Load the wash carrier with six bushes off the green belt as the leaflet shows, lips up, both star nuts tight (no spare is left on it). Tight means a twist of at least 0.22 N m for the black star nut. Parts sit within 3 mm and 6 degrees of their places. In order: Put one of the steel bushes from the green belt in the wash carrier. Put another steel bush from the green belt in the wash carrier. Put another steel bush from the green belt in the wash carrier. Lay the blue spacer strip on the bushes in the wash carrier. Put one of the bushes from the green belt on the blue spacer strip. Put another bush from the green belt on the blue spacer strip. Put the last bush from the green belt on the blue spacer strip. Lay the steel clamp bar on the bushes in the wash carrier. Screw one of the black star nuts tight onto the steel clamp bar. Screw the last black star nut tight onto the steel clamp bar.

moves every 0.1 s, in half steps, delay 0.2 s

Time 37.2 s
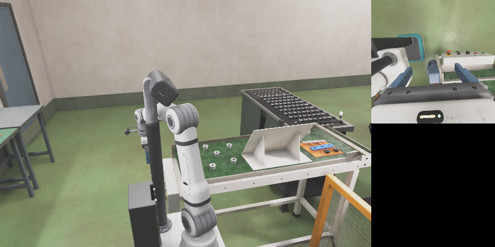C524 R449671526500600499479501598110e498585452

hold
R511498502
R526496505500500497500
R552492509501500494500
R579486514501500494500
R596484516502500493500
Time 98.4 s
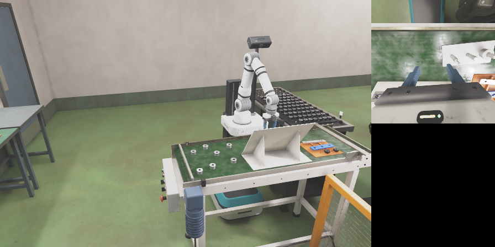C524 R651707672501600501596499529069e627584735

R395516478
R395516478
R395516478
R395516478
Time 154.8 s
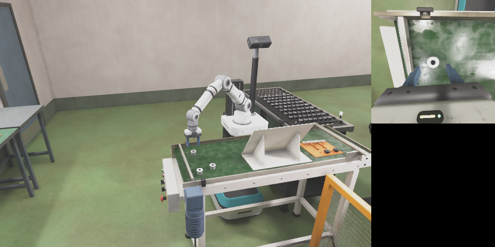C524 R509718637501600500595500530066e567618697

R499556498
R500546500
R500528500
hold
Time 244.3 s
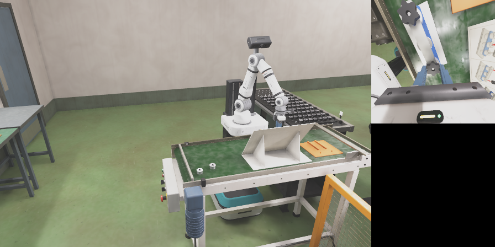C524 R672712678499600500503501400032e635586731

hold
hold
R500496500
R500484500
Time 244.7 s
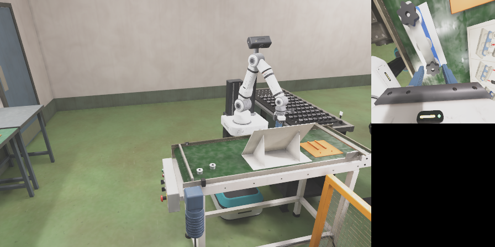C524 R672712678500600500502500400046e635586731

R500468503500500500523
R496444515
R495426526500500500540
R493418538500500500536
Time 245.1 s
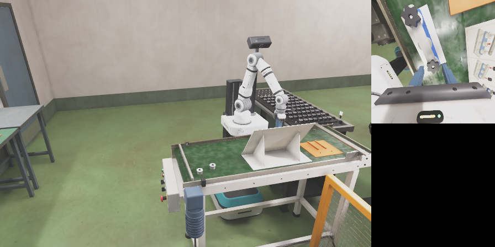C524 R672707678500600500502500400047e634585733

R491422542
R493434538
R493446530
R495464521
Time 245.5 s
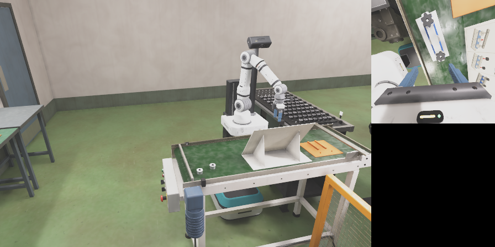C524 R671690686500600499502499400083e623583748

R498478511
hold
R500498500
hold
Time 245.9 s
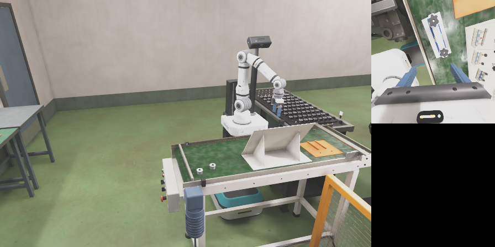C524 R670683690500600500502500400087e618583755

hold
hold
hold
hold
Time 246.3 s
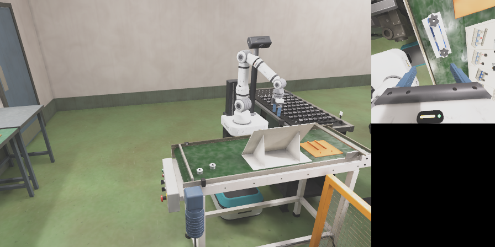C524 R670683690500600500502500400087e618583755

hold
hold
hold
hold
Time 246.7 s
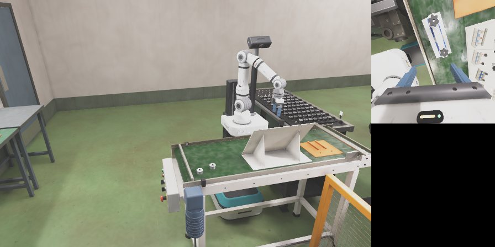C524 R670683690500600500502500400087e618583755

done
